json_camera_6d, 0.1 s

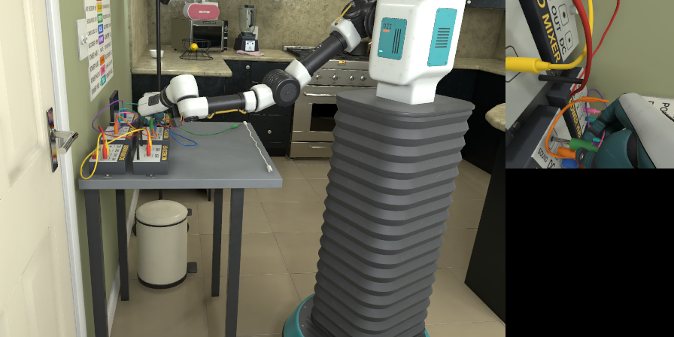R -333 -154 1504, -15 36 92, -99 -3 -15, 1, tips 17 36 124, 16 59 125, 7 44 64, -10 43 56, -22 42 52. Base. Camera 1338, 6 -94 -34
{"arm": {"position": [-0.333, -0.154, 1.504], "rotation": [0.027, 0.931, -0.365, -0.989, -0.029, -0.147], "gripper": 0.001, "thumb": [0.017, 0.036, 0.124], "index": [0.016, 0.059, 0.125], "middle": [0.007, 0.044, 0.064], "ring": [-0.010, 0.043, 0.056], "little": [-0.022, 0.042, 0.052]}, "base": [0.000, 0.000, 0.000]}

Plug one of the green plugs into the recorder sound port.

{"arm": {"position": [-0.333, -0.149, 1.506], "rotation": [0.027, 0.931, -0.365, -0.989, -0.029, -0.147], "gripper": 0.000, "thumb": [0.018, 0.048, 0.120], "index": [0.018, 0.048, 0.121], "middle": [0.007, 0.044, 0.064], "ring": [-0.010, 0.043, 0.056], "little": [-0.021, 0.041, 0.052]}, "base": [0.000, 0.000, 0.000]}
